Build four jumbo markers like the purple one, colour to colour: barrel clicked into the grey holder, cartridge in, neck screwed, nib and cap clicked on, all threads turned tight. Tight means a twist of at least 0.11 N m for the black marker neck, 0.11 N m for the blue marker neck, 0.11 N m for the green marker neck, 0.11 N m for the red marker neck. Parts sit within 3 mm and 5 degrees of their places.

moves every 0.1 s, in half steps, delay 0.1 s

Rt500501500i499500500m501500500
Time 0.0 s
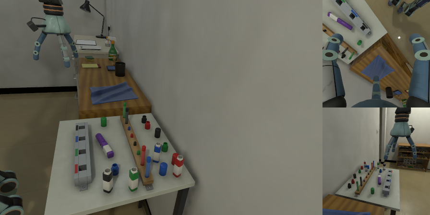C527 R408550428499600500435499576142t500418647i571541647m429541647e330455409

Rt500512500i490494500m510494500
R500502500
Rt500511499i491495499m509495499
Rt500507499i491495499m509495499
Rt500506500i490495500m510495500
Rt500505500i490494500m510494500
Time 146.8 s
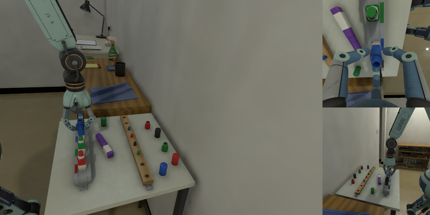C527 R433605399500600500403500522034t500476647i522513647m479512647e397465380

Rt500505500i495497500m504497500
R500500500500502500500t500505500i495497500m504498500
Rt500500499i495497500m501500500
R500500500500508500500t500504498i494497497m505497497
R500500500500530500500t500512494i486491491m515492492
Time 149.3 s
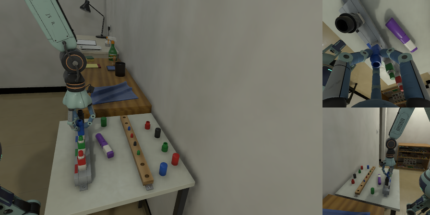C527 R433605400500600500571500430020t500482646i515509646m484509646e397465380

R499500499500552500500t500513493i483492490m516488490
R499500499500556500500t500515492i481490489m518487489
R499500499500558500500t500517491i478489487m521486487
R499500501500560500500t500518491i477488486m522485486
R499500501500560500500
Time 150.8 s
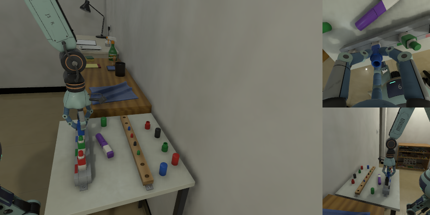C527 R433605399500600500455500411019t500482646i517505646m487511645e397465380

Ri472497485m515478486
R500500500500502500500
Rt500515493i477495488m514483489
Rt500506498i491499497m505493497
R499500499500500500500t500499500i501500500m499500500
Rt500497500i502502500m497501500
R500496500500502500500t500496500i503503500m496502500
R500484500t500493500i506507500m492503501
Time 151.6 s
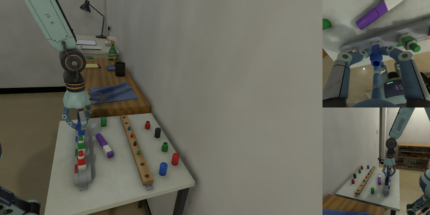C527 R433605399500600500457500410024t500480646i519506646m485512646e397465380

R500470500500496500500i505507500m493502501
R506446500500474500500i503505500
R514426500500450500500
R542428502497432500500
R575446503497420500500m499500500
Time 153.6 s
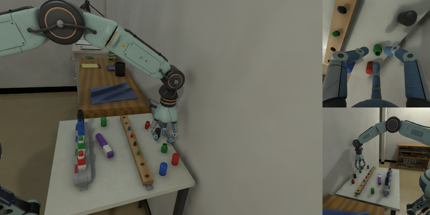C527 R515613403499600500590501543039t500473646i524513646m477514647e439515382

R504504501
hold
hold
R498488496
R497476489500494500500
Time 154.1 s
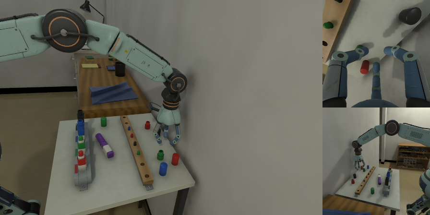C527 R517615403500600500587500548039t500473646i524513646m477514647e440518382

R492478479500468500500
R490488473500438500500
R490498473500414500500
R490504473499396501500
R492506473499390501500
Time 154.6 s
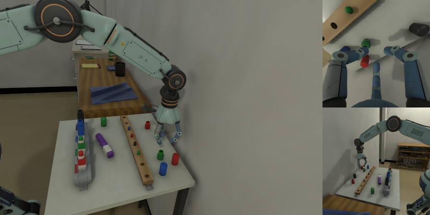C527 R515611398500600500560500580039t500473646i524513646m477514647e438511380

R492508476500392500500
R492512479499398499500
R493514485499412499500
R497512492499436501500
R500508497499460501500
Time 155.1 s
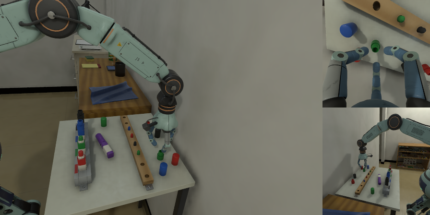C527 R512613392500600500468500595039t500473646i524513646m477514647e438508377

R500506500500480500500
hold
hold
hold
R501524499
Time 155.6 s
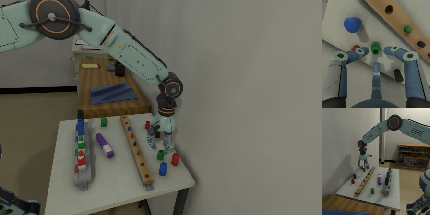C527 R512615391500600500451500587039t500473646i524513646m477514647e438509377

R501548499
R501552499
R501538501
R500520500
R500506500
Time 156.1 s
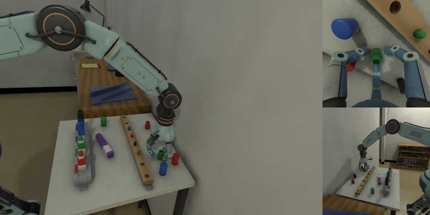C527 R513625391500600500451500587039t500473646i524513646m477514647e441516377

R500500500
hold
Rt500505500i496498500m504497500
hold
Ri496498500m504497500
Rt500505500i496498500m505497500
Ri496498500m505497500
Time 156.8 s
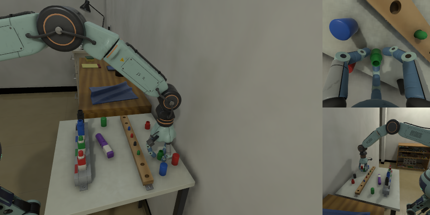C527 R513625391500600500451500587030t500477646i521512646m480511647e441516377

Rt500504500i496498500m505497500
Rt500505500i496498500m505497500
Rt500502499i497498498m504498498
Rt500506497i491495496m509495495
Rt500510495i486492493m514492492
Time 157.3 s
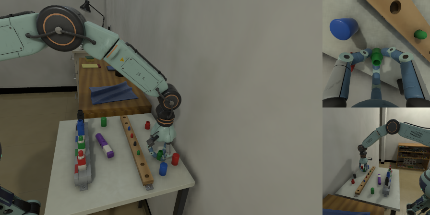C527 R513625391500600500451500587022t500481647i518510647m484509648e441516377

Ri486493493
R500498500
R500494500
R497482500499496499500
R490468499499490499500
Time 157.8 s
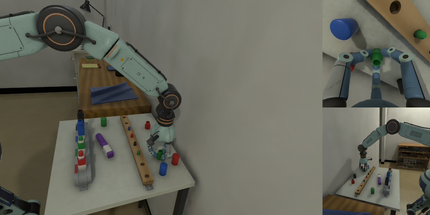C527 R513625391500600500451500587020t500482646i517509646m485508646e441516377

R466450495500478500500
R440438490500468500500
R413436486499462501500
R396444487499458501500
R387450485500456503500
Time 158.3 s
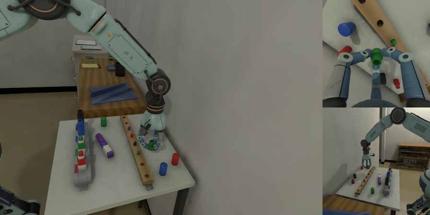C527 R500611389501600500432501574020t500482646i517509646m485508646e431496376

R384456483500456503500
R382462481499456501500
R381464483499454501500
R378464483500454503500
R381466483500456503500
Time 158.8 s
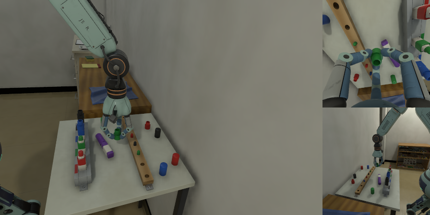C527 R468599385501600500408501539020t500482646i517509646m485508646e410472373

R389476485497460503500
R404490488497464503500
R439510491500474503500
R472520495500484503500
R490516499
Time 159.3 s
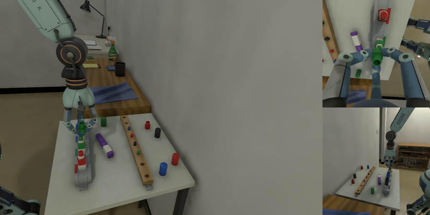C527 R441595381501600500400501506020t500482646i517509646m485508646e393461370

R497506500
hold
R500500500
hold
R501506501500498500500
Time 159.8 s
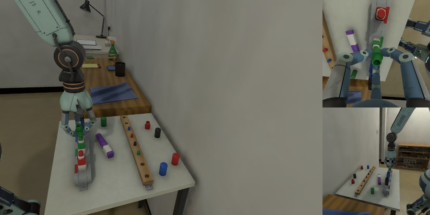C527 R440597381500600500400500503020t500482646i517509646m485508646e394461370

R500514503
R500522503
R501526501
R500524500
R500516500501506499500
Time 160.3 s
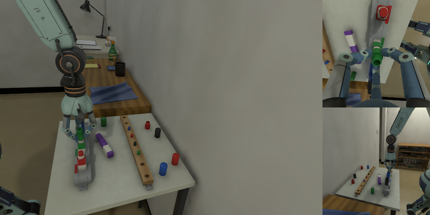C527 R440601382500600500400500502020t500482646i517509646m485508646e398464371

R500508500501532499500i487492493m513494494
R500504500500562500500
R501504499501590501500
R501504499501608501500
R501504499500614500500
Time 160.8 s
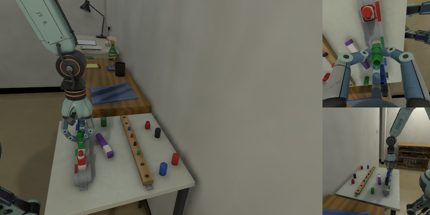C527 R440603381500600500410500543020t500482646i518508646m486509646e399464371

R501504499500618500500
R499504499503614500500
R499504499503616500500i486494493m511493493
R499504499500616500500
R499504499500616500500
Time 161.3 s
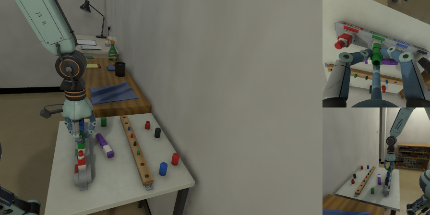C527 R441603381500600500495500600020t500482646i518508646m486509646e399464371

R499504499501618501500
R499502499503616500500
R499502499501616499500
R500504500500616500500
R499502501501616501500
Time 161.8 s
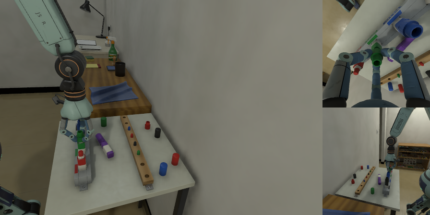C527 R440603381500600500587500550020t500483646i517509646m485509646e399464371

R499502501503616500500
R499504501501618499500
R499502501501618499500
R499502501501618499500
R500502500500616500500
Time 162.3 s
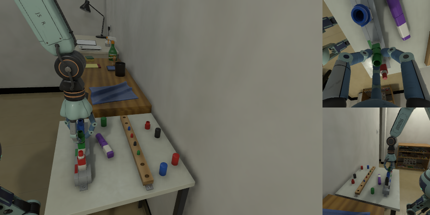C527 R440603381500600500584500446020t500483646i517509646m485509646e399464371

R500502500501614501500
R500502503503616500500
R500502503501618499500t501509496i486494494m511493495
R501502501500618500500
R501502501500618500500
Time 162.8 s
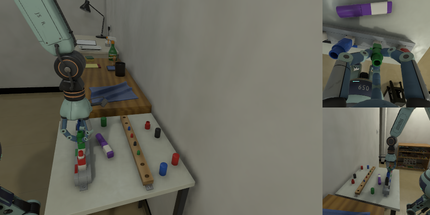C527 R440604381500600500492500400020t500483646i517509646m486509646e399464371

R501502501500614500500
R501502501500598500500
R501502501500580500500
R500502500500546500500
hold
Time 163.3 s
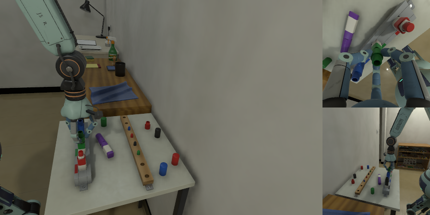C527 R440604382500600500413500450020t500483646i517509646m486509646e399465372

R500502500500504500500
hold
hold
R500502497501494501500t501507497i489495495m508494496
R500502497501484501500t500502499i496498499m503498499
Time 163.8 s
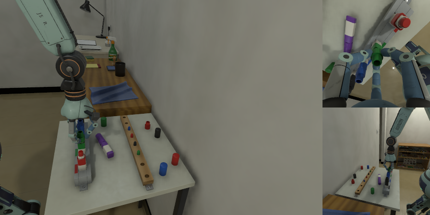C527 R440604382500600499410500456020t500483646i517509646m485509646e399465372

R500502497500460500500t500499500i501500500m499501500
R499502499500434500500t500497500i503501500m498502500
R500504500500408500500t500496500i505502500m497503500
R501502499500392500500
R501500499500386500500
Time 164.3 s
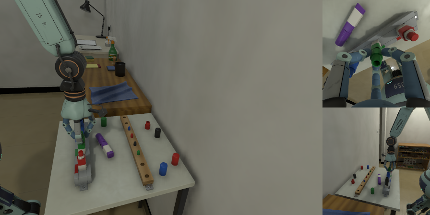C527 R440604381500600500442500419026t500479646i519511646m483510646e400465371

R500500500499384499500t500498500i500501500m497502500
R500500500499384499500
R500498500500384500500t500498500
R500500500500382500500
R500500500500384500500
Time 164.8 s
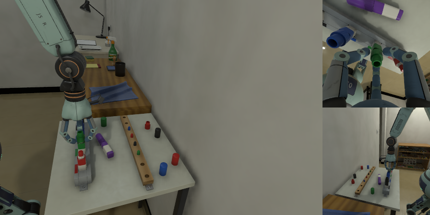C527 R440604381500600500547500411033t500476646i521513646m479512647e400465371

R500500500500384500500
R501500501500384500500
R500500500499384499500
R500500500499384499500
R500500500500382500500
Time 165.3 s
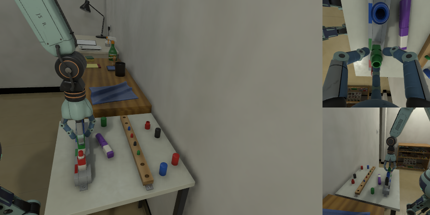C527 R440604381500600500600500501033t500475646i521513646m479512647e400465371

R500500500499384501500
R500500500499384499500
R500500500499382499500
R500500500499384499500
R500500500500384500500
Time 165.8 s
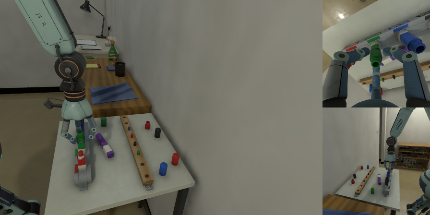C527 R440604381500600500543500590033t500475646i521513646m479512647e400465371

R500500500499400501500
R500500500499422499500
R500500500499454499500
hold
hold
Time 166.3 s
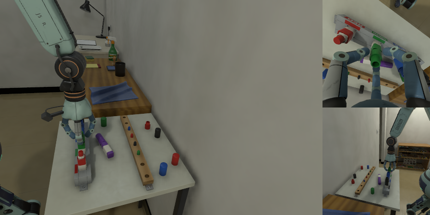C527 R440604381500600500464500593033t500475646i521513646m479512647e400465371

Rt500504500i497498500m504498500
R500500500500502500500
Rm504498500
R500500500500502500500t500504501i497498501m504497500
Ri497498500m504497500
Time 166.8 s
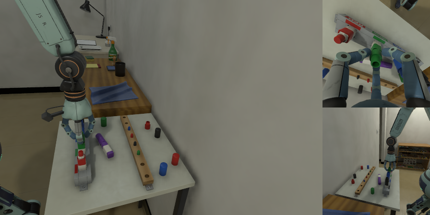C527 R440604381500600500464500593027t500479646i519511646m482511647e400465371

R500500500500506500500t500499500i496498500m500499500
R500502500501530501500i495497500
R500502500501556501500t500505498i497498499m505497498
R500500500500580500500t500510497i492496496m510494496
R500500500500598500500t500513496i488494493m515491493
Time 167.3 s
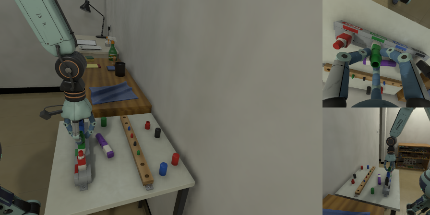C527 R440604381500600500486499599024t500479647i516508647m483510647e400465371

R500502500500606500500t500511496m513491493
R500502500500606500500i487494493m514490492
R500502500503608500500t500511495i486493492m515489491
R500502500503608500500m514489492
R500502500501608501500
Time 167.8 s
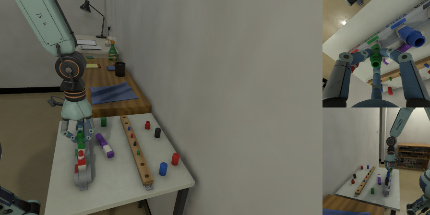C527 R440604381500600500575500567020t500482646i516508646m484511647e400465371

R500502500501608501500
R500502500500608500500
R500500500500606500500
R500502500501606501500i486494492
R499502499503608500500
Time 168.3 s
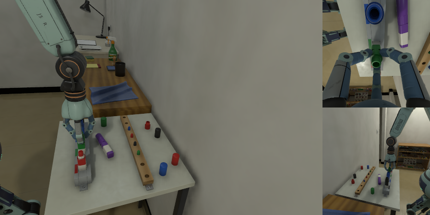C527 R440604381500600500596500471020t500482646i516508646m484511647e400465371

R499502499500608500500
R500502500500608500500
R500502500500608500500i485495493
R500500500500608500500
R500502500500608500500
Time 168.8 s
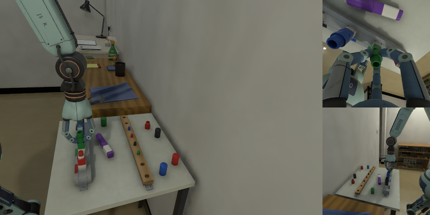C527 R440604381500600500526500403020t500482646i516508646m484511647e400465371

R499502501501606499500
R499502501501610499500
R500502500500604500500
R500502500500592500500
R500502500500572500500
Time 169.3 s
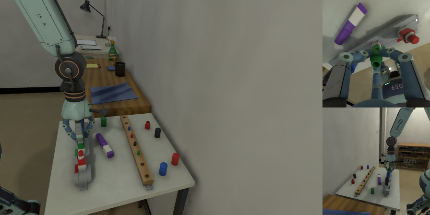C527 R440604381500600500431500428020t500482646i515509646m484511647e400465371

R500502500500542500500
R500502500500514500500
hold
hold
R499502501499492501500t500505498i493497497m508495497
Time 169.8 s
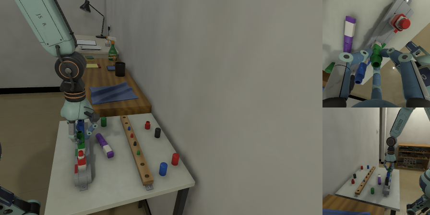C527 R440604381500600500410500456020t500482646i515509646m484511647e400465371

R499502501499482501500t500501500i499500500m501500500
R500502500500460500500t500498500i502501500m498501500
R500502500500434500500t500496500i504502500m497502500
R497502500500408500500t500494500i505502500m495503500
R500500500500390500500t500495499m496502499
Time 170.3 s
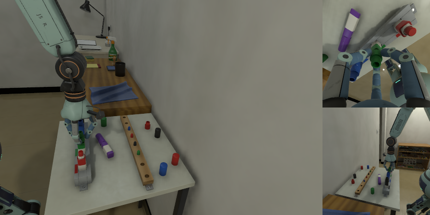C527 R440604381500600500427500432025t500479647i517510646m482511647e400465371

R500498500500384500500t500497500
R500500500499384499500m499500500
R500500500499384499500m500499500
R500500500500384500500
R500500500499384501500
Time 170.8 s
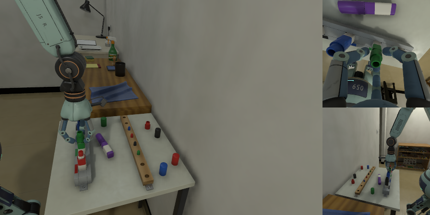C527 R440604381500600500525500403034t500475647i521512647m478513647e400465372

R500500500499384501500
R500500500500382500500
R500500500500384500500
R500500500500386500500
R501500501500384500500
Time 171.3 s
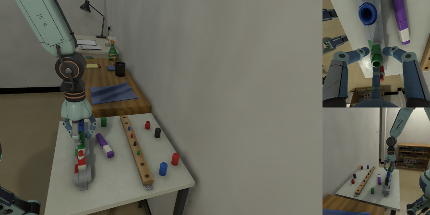C527 R440604381500600500598500478034t500475647i521512647m478513646e400465372

R500500500500382500500
R500500500500382500500
R500500500499386499500
R500500500499384499500
R500500500499384501500
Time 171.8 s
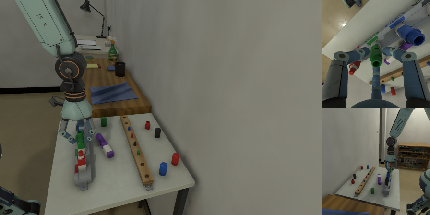C527 R440604381500600500563500578034t500475647i521512647m478513646e400465371

R500500500499388501500
R500500500500402500500
R500500500500422500500
R500500500500456500500
hold
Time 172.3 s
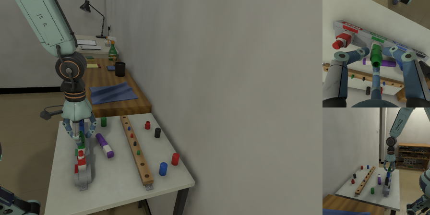C527 R440604381499600500473500596034t500475647i521512647m478513646e400465371

hold
hold
Rt500505500i496498500m504498500
hold
R500500500500502500500t500505500i496498500m504498500
Rt500505500i495497500m504497500
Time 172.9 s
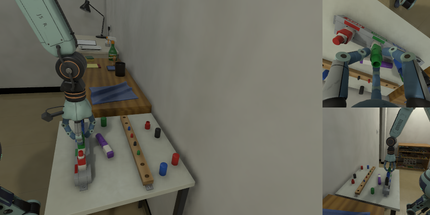C527 R440604381499600500467500594028t500478647i519511647m481511647e400465372

R500500500500502500500t500505500m504497500
R500500500500506500500t500501499i498499499m501499499
R500502500500528500500t500505497i493496496m506496496
R500502500500554500500t500509495i488493493m511493493
R501500499500580500500t500511495i486492493m513491493
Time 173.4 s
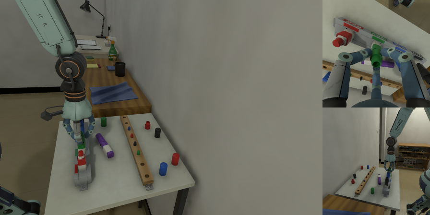C527 R440604381499600500477500597023t500481647i517509647m483510646e400465372

R501500499500600500500i487493493
R501500501500606500500
R501500501500608500500
R500500500501606499500
R500500500501606499500
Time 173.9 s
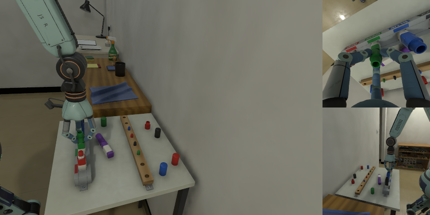C527 R440604381499600500562501578021t500481646i516508646m484510646e400465372

R500500500500606500500
R501500499501610501500
R501500499500610500500
R500500500500608500500
R500500500501606499500
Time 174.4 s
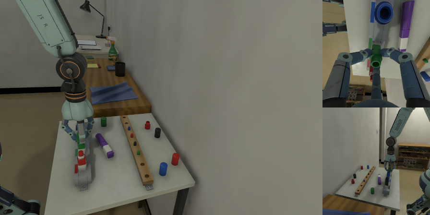C527 R440605381500600500599500487021t500481646i516508646m484510646e401465372

R499500499501606499500
R499500499500608500500
R499500499500608500500
R500500500500608500500
R500500500500608500500
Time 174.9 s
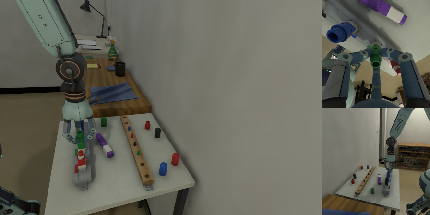C527 R440605381500600500542500409021t500481646i516508646m484510646e400465372

R500500500500606500500
R499500499500608500500i487494494m511491494
R499500499500608500500
R500500500500604500500
R500500500500592500500
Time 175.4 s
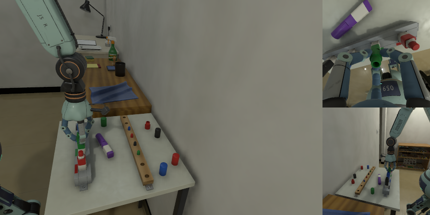C527 R440605381500600500444500417021t500481646i515509646m484509646e400465372

R499500501500572500500
R499500501500540500500
R500500500
hold
R500500500500500500500
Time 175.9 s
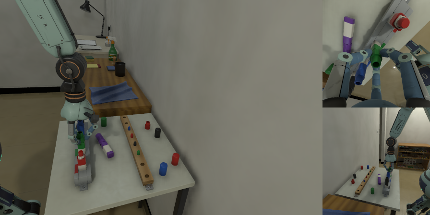C527 R440605381500600500409499458021t500481646i515509646m484509646e400465372

Rt500508497i491495496m509493496
R500500500501494499500t500503499i497498499m503498499
R499500501501484499500t500499500i501501500m499500500
R500500503500462500500t500497500i503501500m497502500
R501500501500436500500t500496500i504502500m496502500
R500500500499410499500
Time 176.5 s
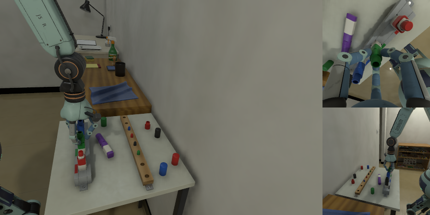C527 R440605381500600500416500445025t500479646i517511647m482510646e400465372

R500500500499394499500m499501500
R500500500499386501500t500499500i502501500m499501500
R500500500499386501500t500499500
R500500500500384500500t500499500
R500500500500386500500t500499500
